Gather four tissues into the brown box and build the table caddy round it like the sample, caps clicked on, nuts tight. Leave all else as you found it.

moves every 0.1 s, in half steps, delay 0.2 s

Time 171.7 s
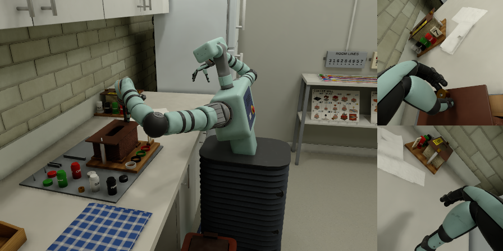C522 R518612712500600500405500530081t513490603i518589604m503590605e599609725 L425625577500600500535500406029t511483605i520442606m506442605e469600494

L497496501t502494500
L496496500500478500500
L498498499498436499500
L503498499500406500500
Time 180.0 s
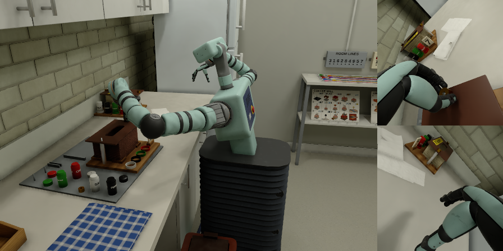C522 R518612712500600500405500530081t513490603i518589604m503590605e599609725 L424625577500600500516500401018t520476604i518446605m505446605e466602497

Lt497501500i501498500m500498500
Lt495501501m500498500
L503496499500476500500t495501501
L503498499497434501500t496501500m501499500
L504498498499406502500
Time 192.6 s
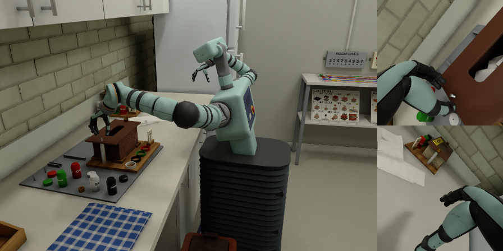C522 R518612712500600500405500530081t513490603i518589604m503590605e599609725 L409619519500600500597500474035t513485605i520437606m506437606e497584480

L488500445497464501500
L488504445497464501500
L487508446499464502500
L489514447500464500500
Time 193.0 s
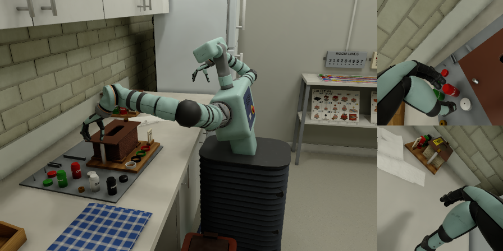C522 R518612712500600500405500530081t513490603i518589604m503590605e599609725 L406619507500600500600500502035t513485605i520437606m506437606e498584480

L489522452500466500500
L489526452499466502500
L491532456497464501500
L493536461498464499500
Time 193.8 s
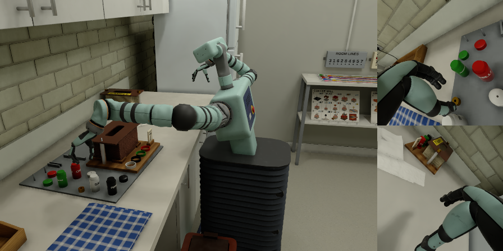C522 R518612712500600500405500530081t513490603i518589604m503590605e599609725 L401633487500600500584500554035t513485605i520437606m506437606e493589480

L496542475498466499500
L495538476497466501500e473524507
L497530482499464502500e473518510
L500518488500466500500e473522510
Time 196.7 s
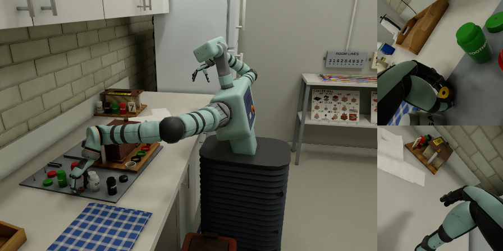C522 R518612712500600500405500530081t513490603i518589604m503590605e599608725 L399655478500600500550500586017t513476605i520446606m506447606e484599482

Lt501489497i499505498m499504498
Lt502482494i498508497m499507496
Lt502480493i498509497m500508496
Li498511496m500509496
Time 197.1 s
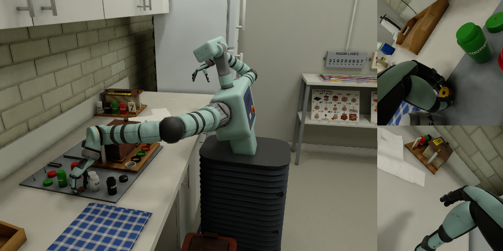C522 R518612712500600500405500530081t513490603i518589604m503590605e599608725 L399655478500600500550500586014t513475604i520447605m505449605e484599482

hold
hold
L503472499
L503446502
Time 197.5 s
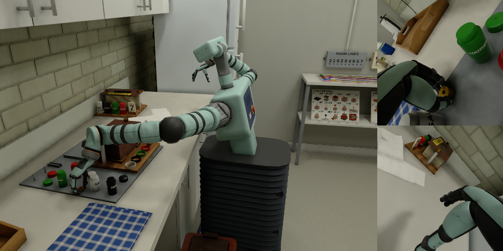C522 R518612712500600500405500530081t513490603i518589604m503590605e599608725 L399655478500600500550500586014t513474604i520448605m506449605e484599482

L507424516
L510410531
L510402538
L513400542
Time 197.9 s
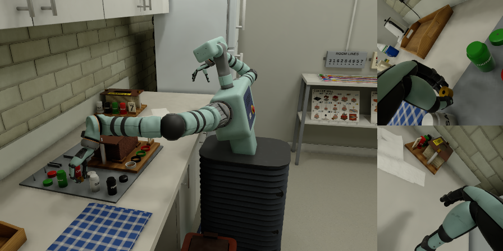C522 R518612712500600500405500530081t513490603i518589604m503590605e599608725 L399640482500600500550500586014t513474604i520448605m506449605e485595482

L515406550
L518416561
L521438579
L523460592
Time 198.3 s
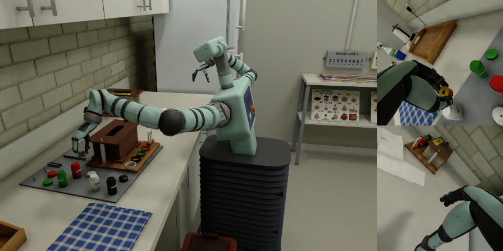C522 R518612712500600500405500530081t513490603i518589604m503590605e599608725 L402620493499600500550500586014t513474604i520448605m506449605e482593485

L525484600
L525504600
L522520582e478490522
L517526558e485488517
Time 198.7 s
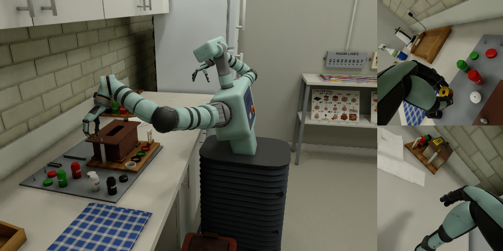C522 R518612712500600500405500530081t513490603i518589604m503590605e599608725 L407616514499600499550501586014t513474604i520448605m506449605e476592489

L511518532e488496512
Le495500504
hold
hold
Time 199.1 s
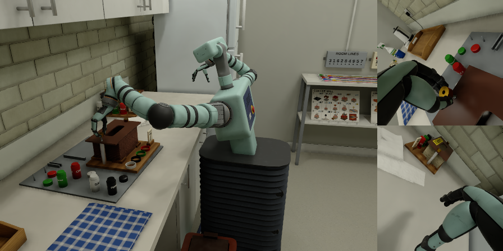C522 R518612712500600500405500530081t513490603i518589604m503590605e599609725 L409620523500600500550501586014t513474604i520448605m506449605e474590492

hold
hold
L502500501501500503500
L502502501501500505500
L503502499
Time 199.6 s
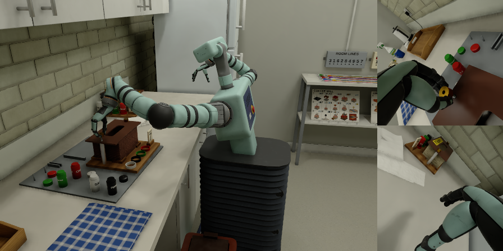C522 R518612712500600500405500530081t513490603i518589604m503590605e599609725 L409620523499600500550500586014t513474604i520448605m506449605e474590491

L503504499
L503506499
L501508498
L501510498
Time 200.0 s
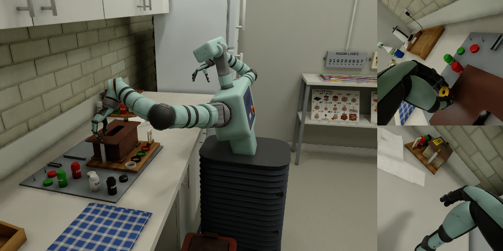C522 R518612712500600500405500530081t513490603i518589604m503590605e599609725 L409622523497600500550501586013t513474604i520448605m506449605e475591491

L501512498
L501512498
Lt501481493i498510497m499507498
hold
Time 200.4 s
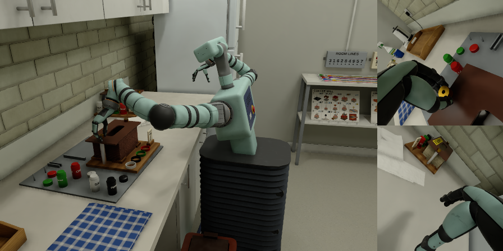C522 R518612712500600500405500530081t513490603i518589604m503590605e599608725 L409622523497600500550501586013t513475604i520448605m506450604e475591491

hold
L501496498
L501484498
L502486497
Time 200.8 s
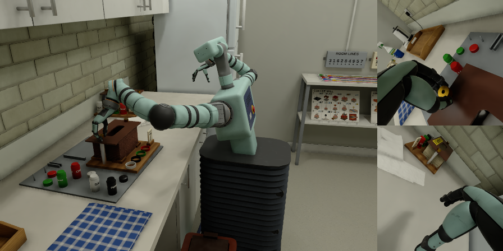C522 R518612712500600500405500530081t513490603i518589604m503590605e599608725 L409622523497600500550501586013t513474604i520447605m505449605e475591491

L504490498
hold
hold
L502498501502500504500
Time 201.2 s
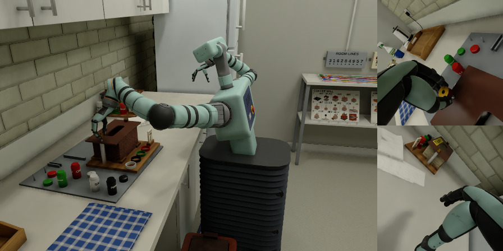C522 R518612712500600500405500530081t513490603i518589604m503590605e599609725 L409621523497600501550501586013t512474604i520447606m505449606e475590491

L503502499502500508500
L504504498501500505500
L504504498
L503506499502500501500
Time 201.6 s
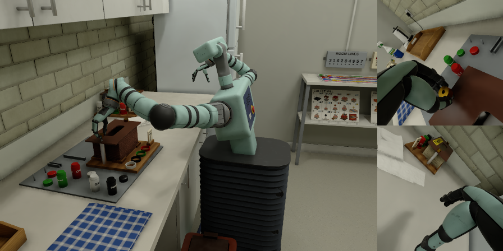C522 R518612712500600500405500530081t513490603i518589604m503590605e599609725 L409621523494600502550502586013t512474604i520447606m505449606e476590490

L500510500
L500510500
L503508499
L503504499
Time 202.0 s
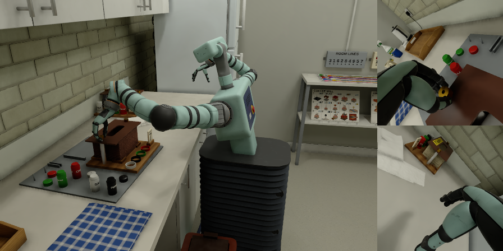C522 R518612712500600500405500530081t513490603i518589604m503590605e599608725 L409624523493600502550501586013t512474604i520447606m505449606e476591489

Lt503483494i498512496m500509496
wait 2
L499498502498500492500
L498498503496508486500
L499500502496546491500
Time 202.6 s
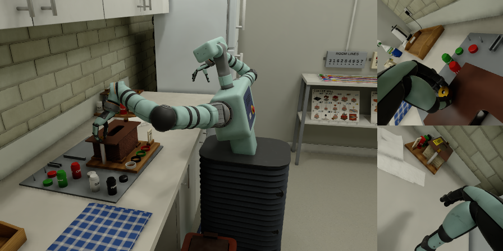C522 R518612712500600500405500530081t513490603i518589604m503590605e599608725 L409624523494600502550501586013t512474604i520447606m505449606e476591490

L502500501499586497500
L502498501500606500500
L502498501500612500500
L502498501502612501500
